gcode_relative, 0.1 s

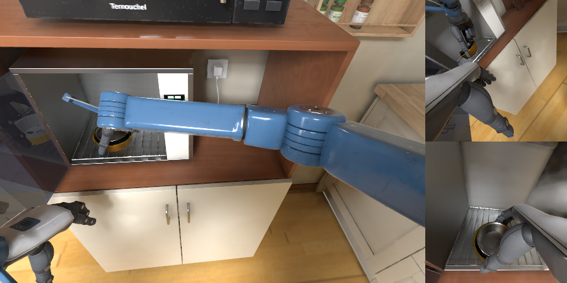R 771 373 887, 13 41 -90, 95 -30 0, 117, tips 21 -6 178, 34 134 178, 9 130 178, -14 60 80, -31 59 72. L 424 439 814, 1 0 -100, -94 34 -1, 136, tips 21 16 175, 30 -149 177, 6 -149 178, -18 -150 173, -40 -147 146. Camera 166 146 1445, 70 -13 -71, -12 -99 6

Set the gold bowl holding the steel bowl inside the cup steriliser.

T1 G91 G1 X12.2 Y2.0 Z-2.3 A0.0 B0.0 C0.0 S101.6
